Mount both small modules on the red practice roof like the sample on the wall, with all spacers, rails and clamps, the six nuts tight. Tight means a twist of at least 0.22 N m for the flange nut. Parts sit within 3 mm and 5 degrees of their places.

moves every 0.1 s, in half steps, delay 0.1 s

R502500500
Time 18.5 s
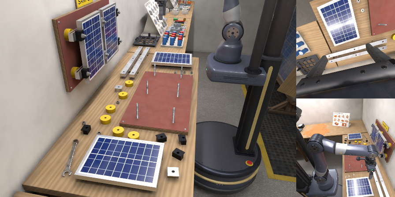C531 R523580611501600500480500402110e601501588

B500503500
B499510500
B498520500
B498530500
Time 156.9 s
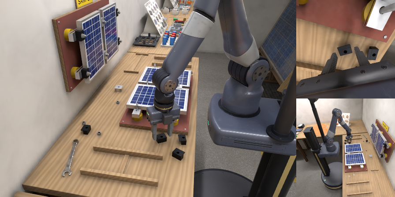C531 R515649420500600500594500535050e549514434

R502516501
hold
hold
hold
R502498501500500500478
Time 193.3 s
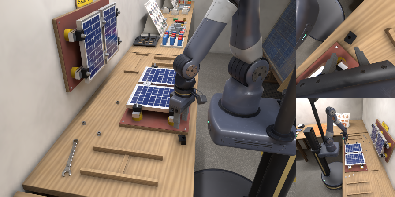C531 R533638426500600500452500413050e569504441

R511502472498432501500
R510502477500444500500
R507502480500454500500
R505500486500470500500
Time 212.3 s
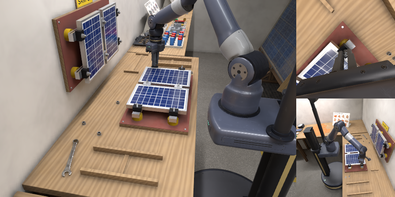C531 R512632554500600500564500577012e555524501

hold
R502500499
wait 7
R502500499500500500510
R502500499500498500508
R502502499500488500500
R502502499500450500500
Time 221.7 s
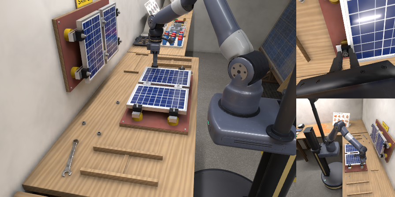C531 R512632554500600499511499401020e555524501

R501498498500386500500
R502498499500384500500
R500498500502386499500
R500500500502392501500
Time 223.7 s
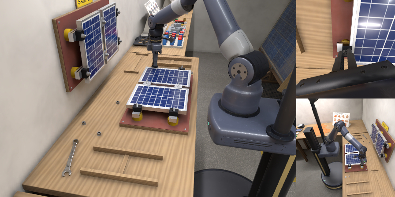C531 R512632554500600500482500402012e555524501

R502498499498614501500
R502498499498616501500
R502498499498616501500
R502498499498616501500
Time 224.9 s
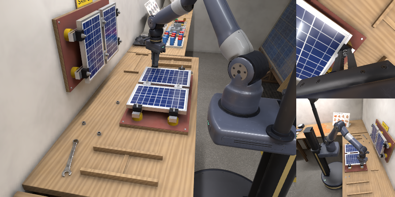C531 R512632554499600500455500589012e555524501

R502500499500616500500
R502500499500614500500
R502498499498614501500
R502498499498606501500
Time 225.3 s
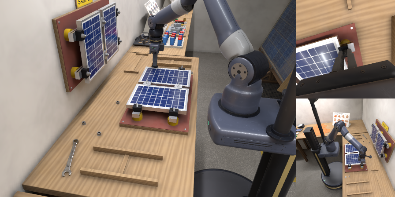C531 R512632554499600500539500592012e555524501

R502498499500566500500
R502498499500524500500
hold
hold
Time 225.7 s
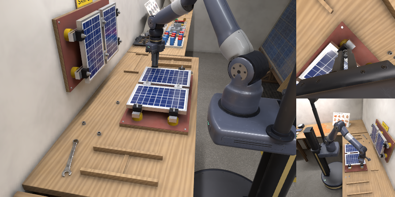C531 R512632554499600500565500576012e555524501

R502498499500498500510
R502498499500488500508
R502498499500448500500
R502500499500408500500
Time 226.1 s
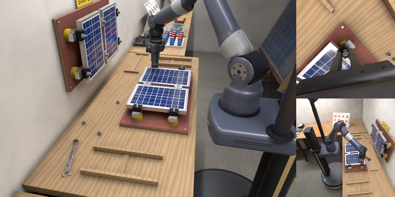C531 R512632554499600500550500587020e556524501

R501500498500390500500
R501500498502384499500
R500498500502384499500
R500498500500386500500
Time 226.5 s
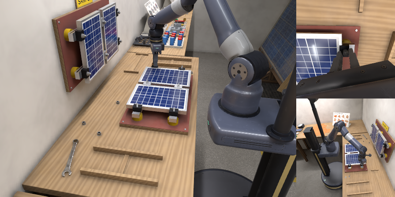C531 R512632554500600500468500595020e555524501

R501498498500386500500
R501498498500386500500
R502498499500386500500
R502500499500384500500
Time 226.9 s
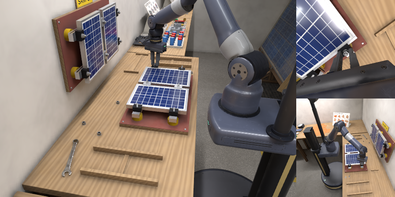C531 R512632554500600499407500537020e555524501

R502500499501384502500
R500500500502384501500
R500498500502386499500
R501498498500386500500
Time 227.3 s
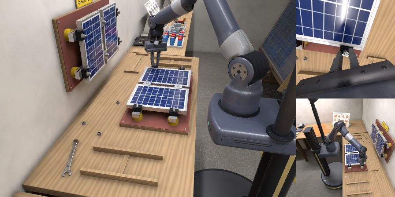C531 R512632554500600500411500453020e555524501

R501498498500384500500
R502498499502386499500
R502500499502384499500
R502500499500386500500
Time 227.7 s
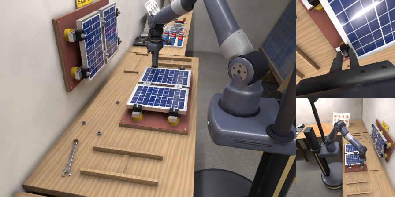C531 R512632554500600500479500402020e555524501

R502498499500386500500
R500498500502384499500
R499498498502384499500
R501500498500384500500
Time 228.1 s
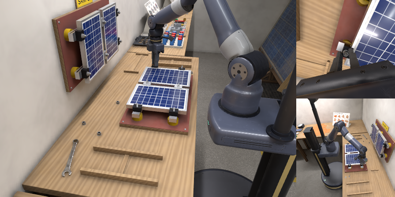C531 R512632554500600500562500421020e555524501

R502500499500386500500
R502498499501392502500
R500498500501434502500
R502498499500478500500
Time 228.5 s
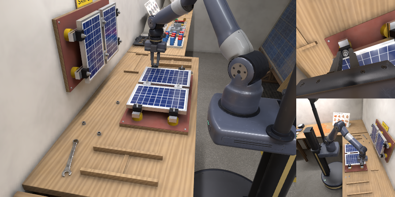C531 R512632554499600499598501481020e555524501

hold
hold
R499500498500502500480
R499500498500512500500
R502498499500552500500
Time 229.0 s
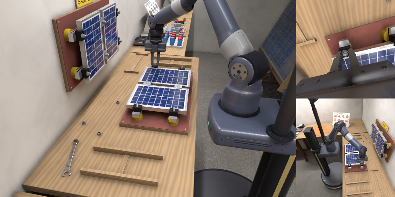C531 R512632554500600499598500481013e555524501

R502498499500592500500
R502498499500612500500
R502498499500614500500
R502498499500614500500
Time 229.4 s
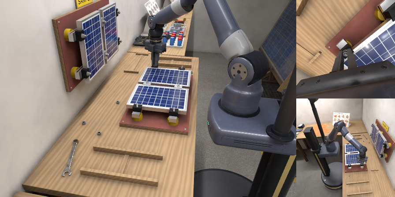C531 R512632554500600500564500423012e555524501

R502498499500618500500
R502498499498616501500
R502498499498614501500
R502498499498614501500
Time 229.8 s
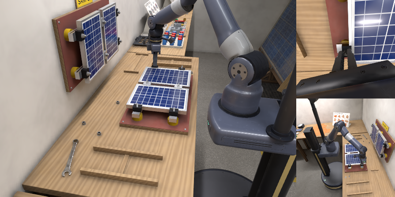C531 R512632554500600500482500402012e555524501

R502498499498614501500
R502498499498614501500
R502498499500614500500
R502498499500616500500
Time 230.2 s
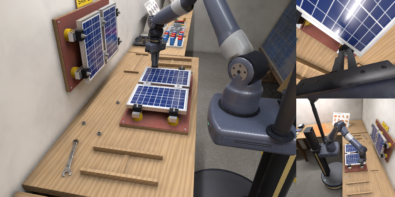C531 R512632554500600500414500450012e555524501

R502498499498616501500
R502498499498614501500
R502498499500616500500
R502498499500614500500
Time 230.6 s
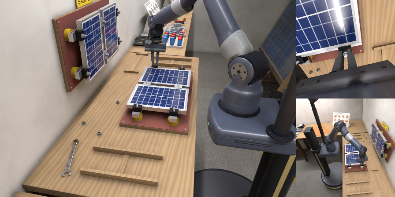C531 R512632554500600500406500533012e555524501

R502498499500616500500
R502498499498616501500
R502498499498616501500
R502498499500614500500
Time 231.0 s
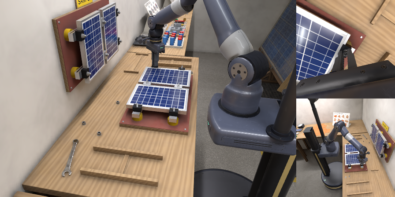C531 R512632554500600500466500594012e555524501

R502498499500614500500
R502498499498614501500
R502498499498606501500
R502498499500568500500
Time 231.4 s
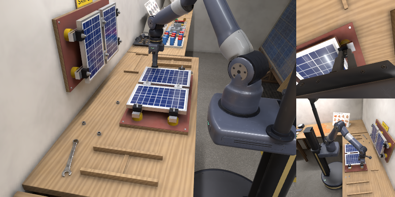C531 R512632554499600500548501587012e555524501

R502498499500524500500
hold
hold
R502498499500496500510
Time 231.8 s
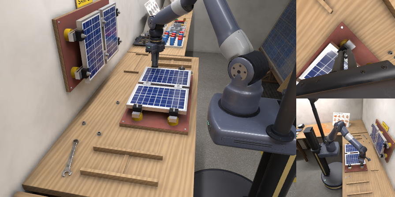C531 R512632554499600500565500576012e555524501

R502498499500488500508
R502498499500452500500
R501500498500412500500
R501500498500392500500
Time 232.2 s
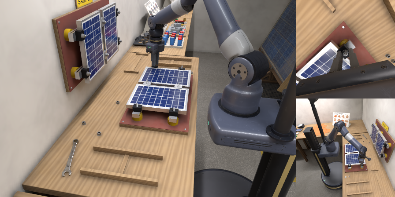C531 R512632554500600500543501590020e555524501

R502500499502390499500
R502498499502388499500
R501498498500388500500
R499498498500390500500
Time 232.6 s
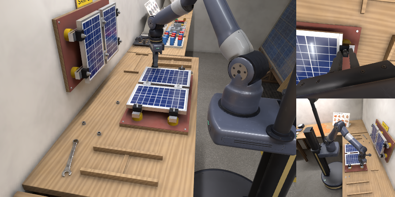C531 R512632554500600500462500593020e555524501

R500500500500392500500
R502500499500390500500
R502498499501388502500
R502498499501392502500
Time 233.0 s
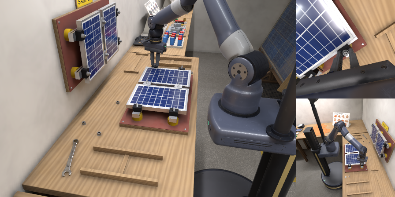C531 R512632554500600499403500525020e555524501

R502498499502390499500
R502500499502390499500
R499498498500388500500
R501498498500388500500
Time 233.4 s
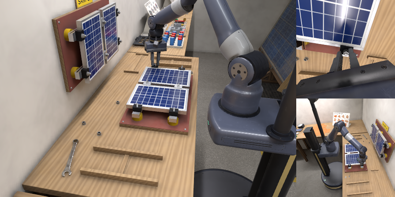C531 R512632554500600500411500453020e555524501

R502498499502392499500
R502500499502390499500
R499500498500390500500
R499500498500390500500
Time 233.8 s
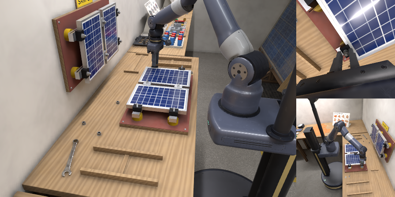C531 R512632554500600500475500403020e555524501

R502498499500398500500
R502498499500438500500
R502498499500476500500
hold
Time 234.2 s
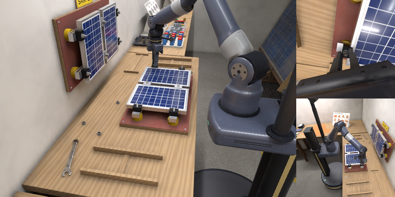C531 R512632554500600499533499406020e555524501

hold
R500498500501504502480
R500498500501512502500
R502500499500550500500
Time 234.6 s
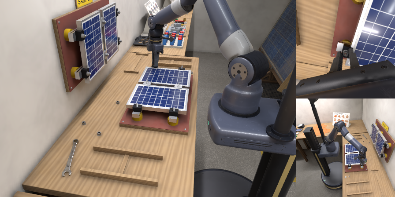C531 R512632554499600499532500405013e555524501

R502500499499590498500
R502500499500606500500
R502500499500608500500
R502500499500612500500
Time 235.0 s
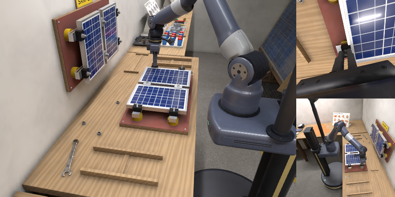C531 R512632554500600500458500409012e555524501

R502500499498612501500
R502500499498610501500
R502500499498610501500
R502500499498610501500
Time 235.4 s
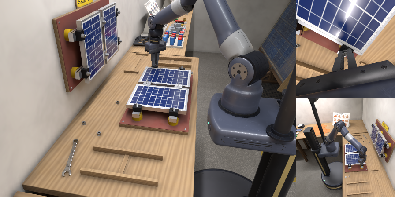C531 R512632554500600500408500461012e555524501

R502500499498610501500
R502500499500612500500
R502500499500612500500
R502500499498612501500
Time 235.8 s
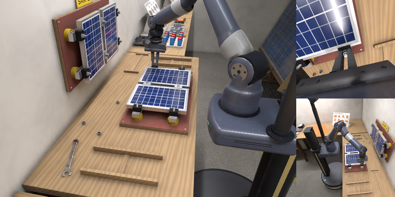C531 R512632554500600500409500542012e555524501

R502500499498608501500
R502500499500610500500
R502500499500608500500
R502500499500598500500
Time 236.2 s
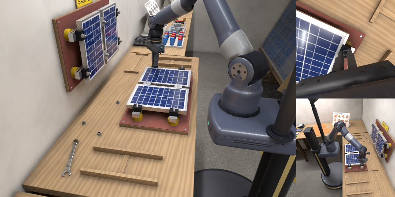C531 R512632554500600500470500595012e555524501

R504500499498582501500
R504500499498564501500
R504500499500548500500
R502500499499526498500
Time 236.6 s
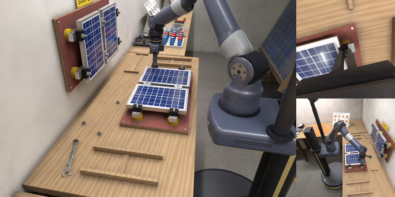C531 R512632554499600500525501597012e555524501

R502498499500496500500
hold
hold
R502498499500498500500
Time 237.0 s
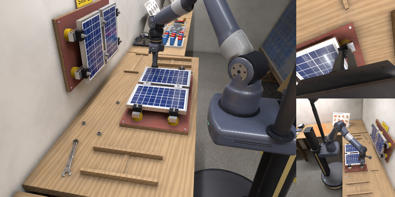C531 R512632554499600500527501596012e555524501

hold
R502498499500498500513
hold
R502498499500500500500
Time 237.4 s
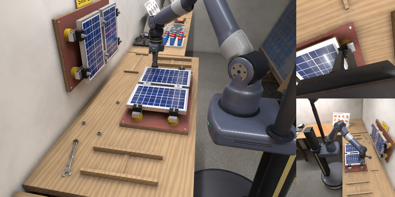C531 R512632554499600500526501596021e555524501

hold
hold
R499490498
R502480499500498500500
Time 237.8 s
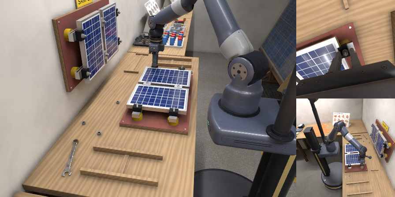C531 R512632554499600500526501596025e556524501

R511476503500488500500
R523480508500476500500
R538494513500460500500
R555510519502442499500
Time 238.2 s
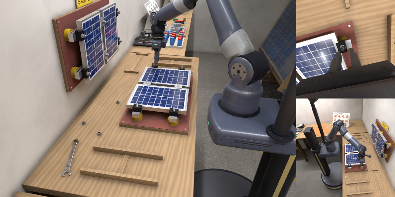C531 R517628556499600499509501600025e559522500

R569520525502426499500
R580524531500414500500
R583524532500408500500
R585526532502408499500
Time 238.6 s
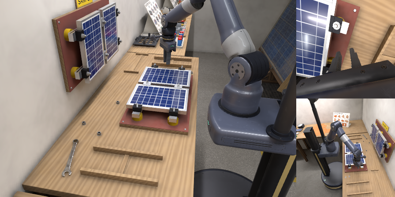C531 R536634563499600499441500581025e566522505

R582526530502408499500
R582524530501408498500
R572520529501418498500
R562518523502432499500
